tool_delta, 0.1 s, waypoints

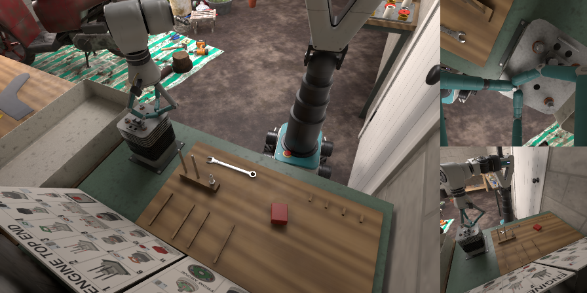R -222 516 534, 0 100 0, -86 0 51, 9, tips 0 -7 163, 12 -3 165, -6 11 166. Base. Camera 662, -6 78 62, 100 7 0

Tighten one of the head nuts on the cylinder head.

R500501503500500500509t500516490i475494485m520481484 B500500500
